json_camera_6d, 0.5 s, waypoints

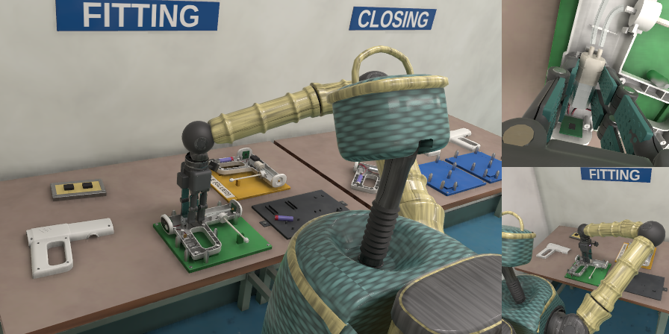R -163 128 1392, -12 89 44, 55 43 -72, 27. Camera 791, 12 -89 -44
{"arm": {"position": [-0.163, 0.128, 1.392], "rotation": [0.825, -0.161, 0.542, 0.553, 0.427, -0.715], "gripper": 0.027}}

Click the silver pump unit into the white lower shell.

{"arm": {"position": [-0.162, 0.129, 1.392], "rotation": [0.825, -0.160, 0.542, 0.553, 0.426, -0.716], "gripper": 0.042}}
